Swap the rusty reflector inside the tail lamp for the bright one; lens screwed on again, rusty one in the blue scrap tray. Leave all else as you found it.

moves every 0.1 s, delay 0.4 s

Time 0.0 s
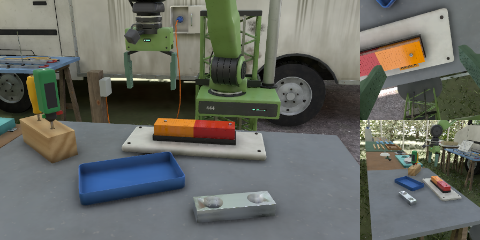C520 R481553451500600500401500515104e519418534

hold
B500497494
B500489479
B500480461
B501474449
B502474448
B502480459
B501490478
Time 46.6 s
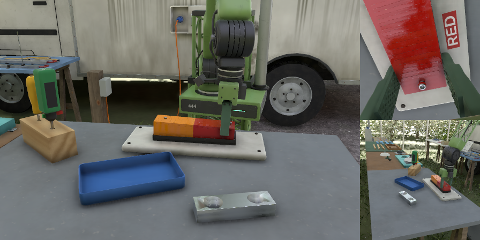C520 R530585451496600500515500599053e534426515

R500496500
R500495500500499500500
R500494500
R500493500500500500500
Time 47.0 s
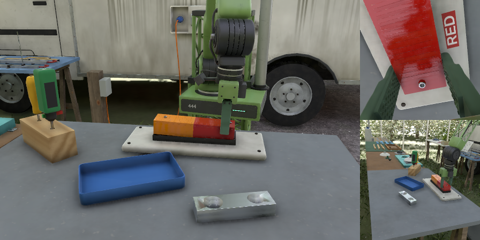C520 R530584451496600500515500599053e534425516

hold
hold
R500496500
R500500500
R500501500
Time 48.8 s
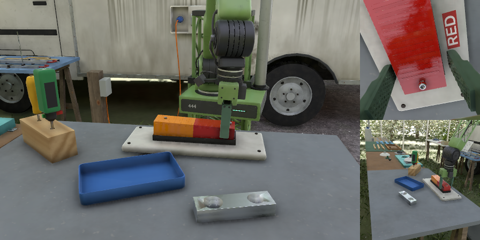C520 R530585451496600501515500599071e534426515

R509487499500499497500
R505494499
R502498499
hold
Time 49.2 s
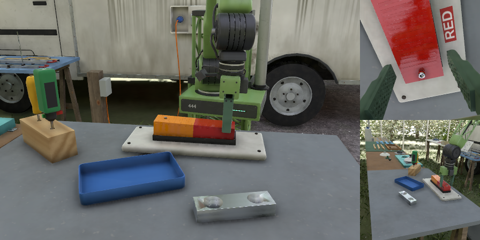C520 R531580451498600500515500599071e535424518

R500500500500500500460
R500500500499500500460
R500500500500500500460
R500500500500500500460
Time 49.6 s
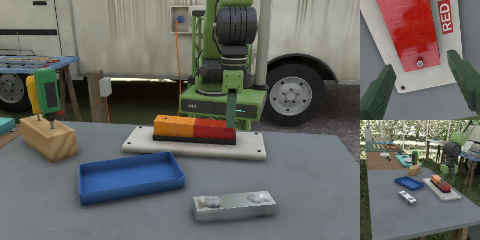C520 R533577450500600500514500599071e535422521

R500501500500500500466
hold
hold
hold
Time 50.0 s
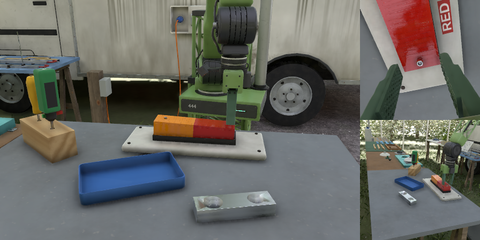C520 R533577450500600500514500599044e535422521

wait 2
R500505500500500499496
R499510500
R499511500
R500508500
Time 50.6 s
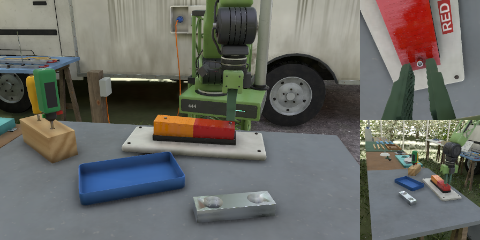C520 R533578450500600500514500599017e535422521

hold
hold
R500500500500500500486
R500500500
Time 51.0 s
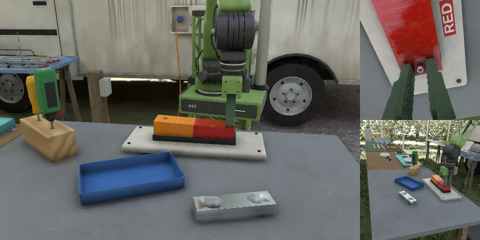C520 R533581451501600500514500599016e535424518

hold
hold
hold
hold
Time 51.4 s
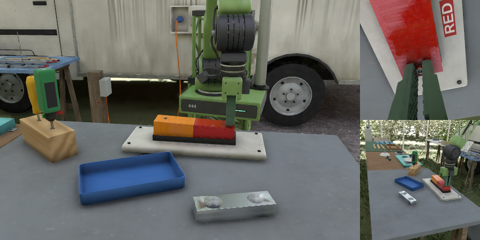C520 R533582451501600500514500599008e535424517

R500499500500494500500
R500498500500485500500
R500498500500473500500
R500498500500463500500
R500498500500459500500
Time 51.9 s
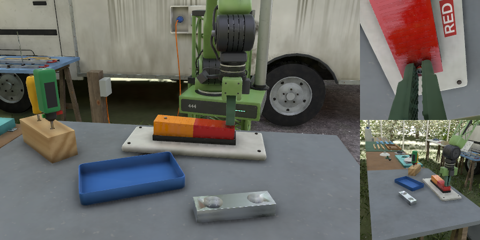C520 R533582451501600500514500599007e535424517

R500498500500458500500
R500498500500458500500
R500500500500458500500
R500500500500458500500
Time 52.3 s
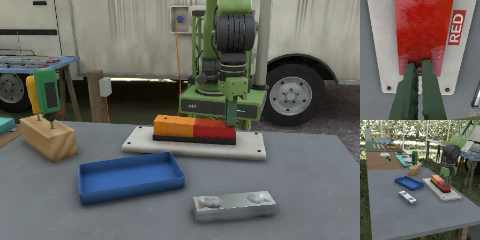C520 R533582451500600500478500598007e535424517

R500500500500457500500
R500500500500458500500
R500500500500472500500
R500500500500489500500
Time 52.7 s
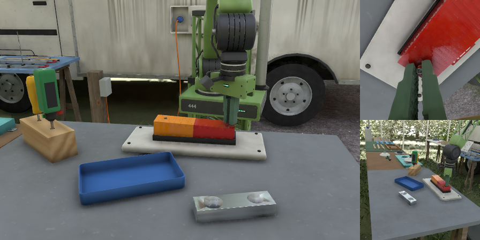C520 R533581450500600500425500567007e535424518

hold
hold
R499501501
hold
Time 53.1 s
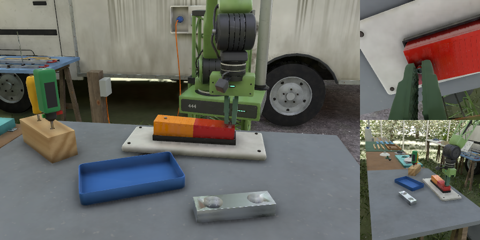C520 R533581450500600500402500518007e535424518

R499501500
R499501500500500500510
R499501500500500500506
hold
hold
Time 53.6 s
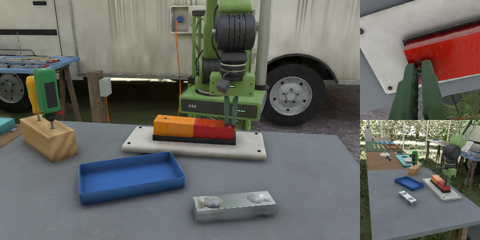C520 R533581451500600500401500516007e535424518

R500499500
R500493500500506500500
R500487500500515500516
R500489501500527500500
R500496500500536500533
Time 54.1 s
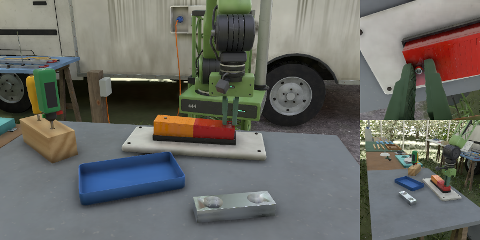C520 R533582451500600500401500516014e534424518

R500501500500541500500
R500501500500542500500
R500500500500543500522
R500500500500543500500
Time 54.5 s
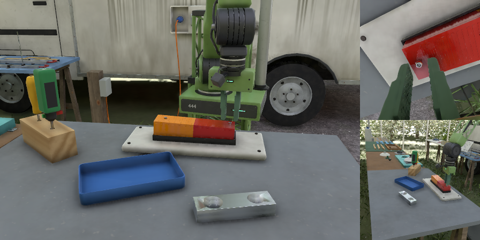C520 R533578451500600500407500537028e535422520

R500500500500542500518
R500500500500542500500
R500500500500541500500
R500500500500528500500
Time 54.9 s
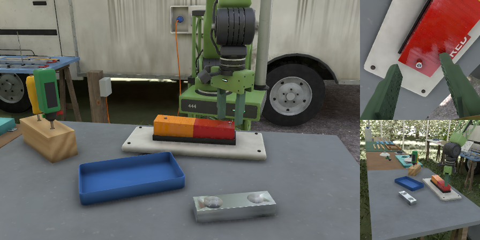C520 R533578451500600500445500584057e535422520

R500500500500512500500
hold
hold
R495508500500500502500
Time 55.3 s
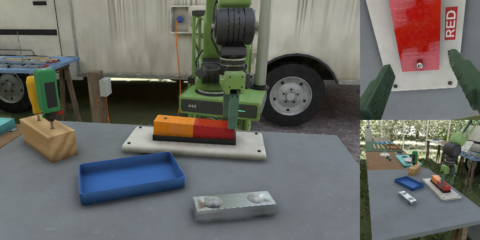C520 R533578451500600500497500600075e535422520

R491516501501500504500
R492518501501500504500
R495513501
R498507501
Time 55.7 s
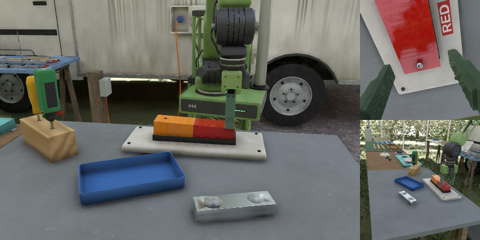C520 R533578451500600500515500599075e535422521

hold
hold
R500500500500500500460
R500500500500500500460
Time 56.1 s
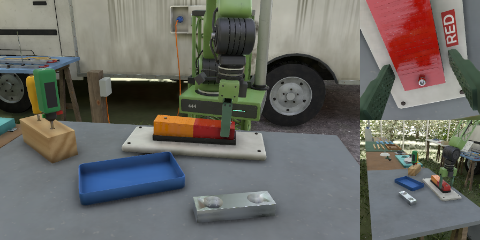C520 R530584451496600501515500599075e534425516

R500500500500500500460
R500500500500500500460
R500500499500500500490
R500500500500500500490
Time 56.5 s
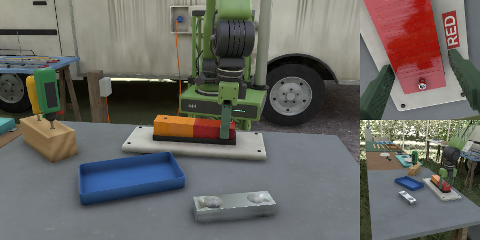C520 R530585451496600501515500599073e534426515

R500500500500500500490
hold
hold
hold
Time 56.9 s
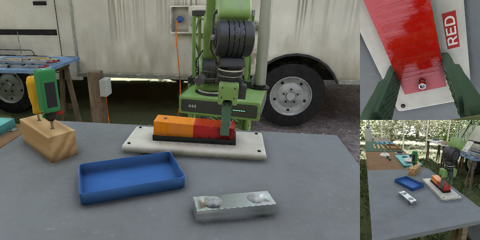C520 R530585451496600501515500599053e534426515

hold
R500498500
R500496500
R500495500
R500496500
R500497500
R500497500
hold
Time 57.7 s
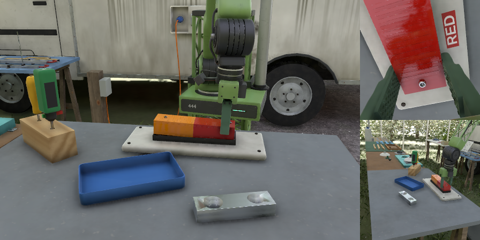C520 R530584451496600501515500599053e534425516

R500498500
hold
hold
hold
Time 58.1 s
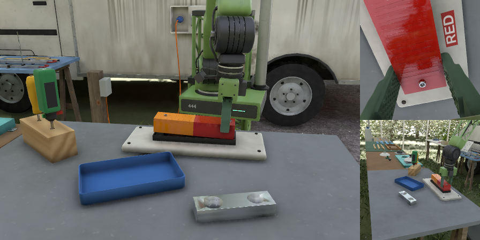C520 R530583451496600501515500599053e534425517

R499487500
R499474500
R500468501
R500472500
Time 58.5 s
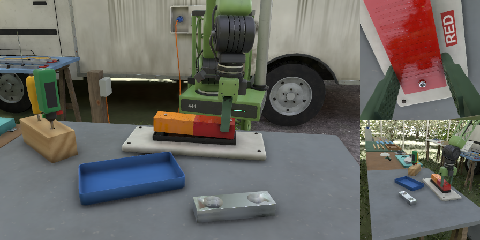C520 R530582451496600501515500599053e534424517

R500482499
hold
hold
hold
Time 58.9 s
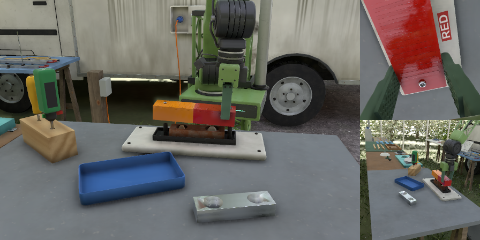C520 R530572451496600501515500599053e534421524

R500499501500500501500 B500500501
R500500500 B500500511
B500500525
B500500535
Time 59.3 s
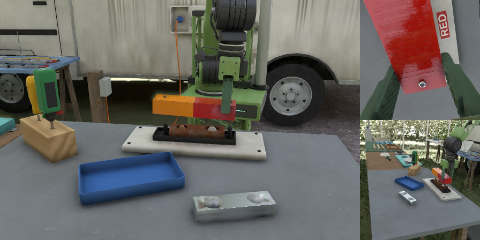C520 R530569451496600501515500599053e535419527

B500500531
B500500517
hold
hold
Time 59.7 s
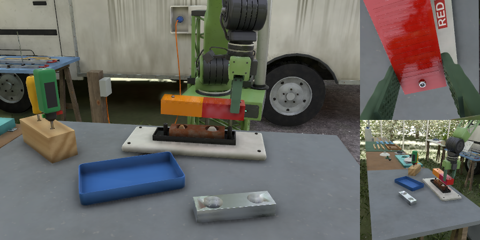C520 R538569451495600501510500599053e538419527

R505502484500501500500 B500500500
R511506467500502499500
R515514454500502499500
R515518452499503498500
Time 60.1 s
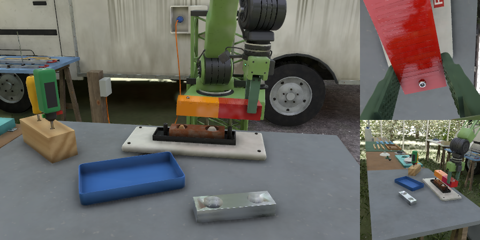C520 R545569451495600500506500600053e544419526

R516522450499503498500
R515524450499503498500
R516523451499503498500
R514522454499503498500
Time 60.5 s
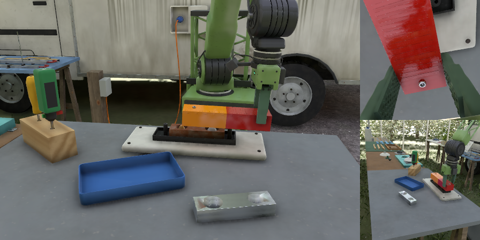C520 R549572439496600501508499600053e545424517

R510524467
R505524482499501499500
R502517494
R500509499
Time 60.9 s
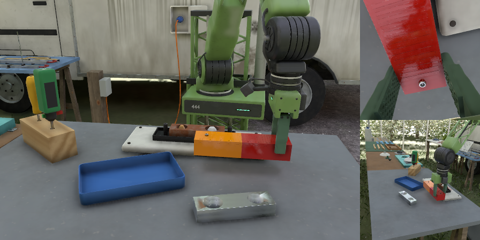C520 R557583416500600501513499599053e549437500

hold
hold
hold
R501500500500500500521
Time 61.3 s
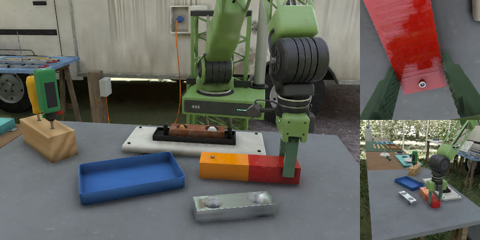C520 R559591409501600500514500599053e550445490

hold
hold
hold
hold
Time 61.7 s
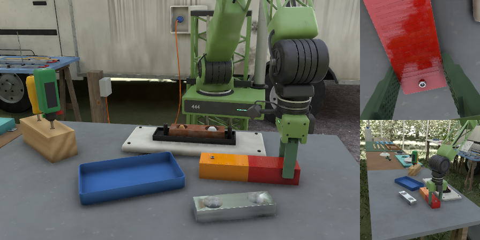C520 R559592409501600500514500599053e550446489

hold
R500485500
R497470502500500500490
R486464513
R473471525
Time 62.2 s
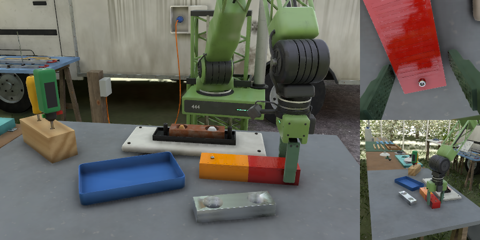C520 R559592409501600500514500599074e551446489

R464479535
R460487538
R458495539
R458498540
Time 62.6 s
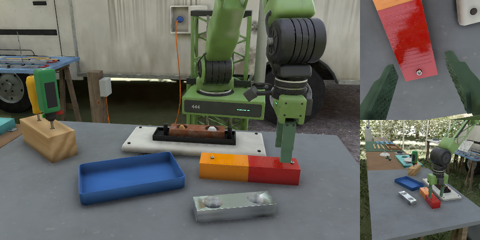C520 R556581412500600500514500599064e549440496

R458498540
R458499540
R458500540
R459500539
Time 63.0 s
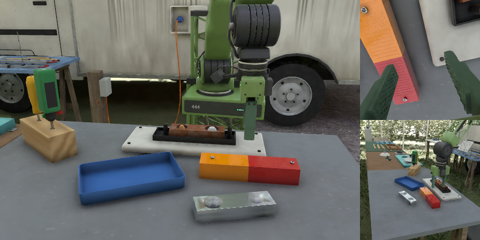C520 R538576428501600499514500599064e539430508

R466499533
R474499525501501501500
R486500513
hold
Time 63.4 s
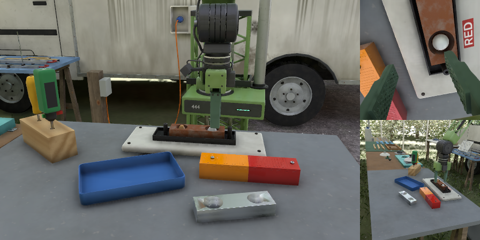C520 R523575443501600499514501599064e529424518

hold
hold
R500508500500499500500
R501517500
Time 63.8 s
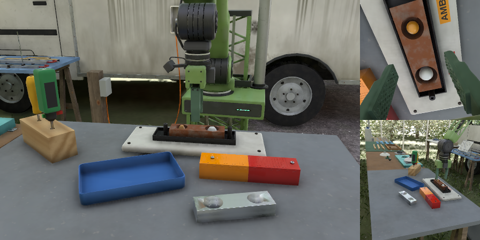C520 R511575454500600500515500599064e523421524

R501522500
R500521500
R500515500
R500509500
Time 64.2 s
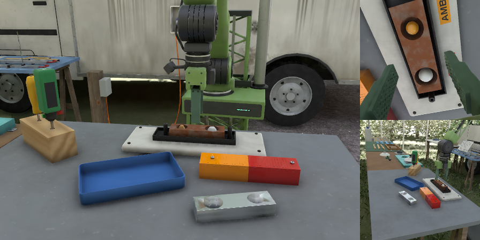C520 R511577454500600500514500599064e523421523

R500504500
hold
R500500500
R500499500500500500460
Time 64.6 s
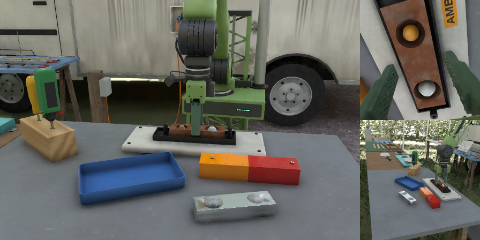C520 R511585454500600500514500599064e522425517

R500500500500500500460
R500500500500500500460
R500500500500500500460
R500500500500500500490
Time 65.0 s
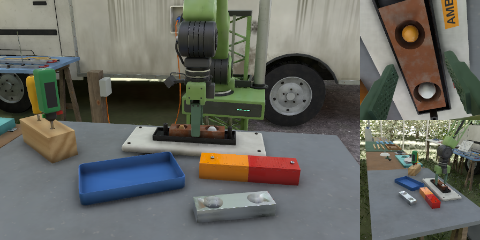C520 R511586454500600500514500599064e522426516

R500500500500500500490
R500500500500500500490
hold
hold
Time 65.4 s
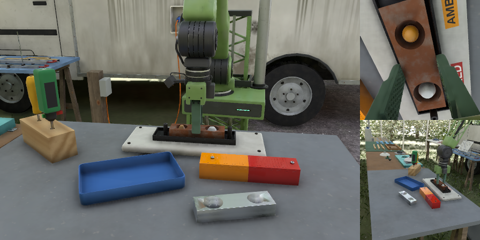C520 R511586454500600500514500599043e522426516

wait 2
R500483500
R498468498
R488468486500498500500
R475480469500495500500
R466490460500494500500
